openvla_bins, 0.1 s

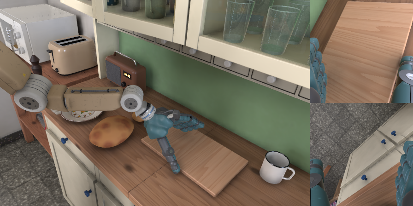R 61 402 431, -3 84 54, 0 -54 84, 156, tips 0 -96 181, 43 93 184, 14 93 184, -14 93 184, -43 93 184. L 107 155 908, 69 64 33, -39 72 -58, 156, tips 0 97 180, 43 -93 183, 14 -93 183, -14 -93 183, -43 -93 183. Camera 676, 3 -84 -55

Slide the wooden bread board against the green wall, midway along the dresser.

128 128 128 128 128 128 255 128 128 128 128 128 128 128 128 128 128 128 128 128 128 128 133 124 135 128 128 128 242 128 127 128 128 128 128 128 128 128 128 128 128 128 128 128
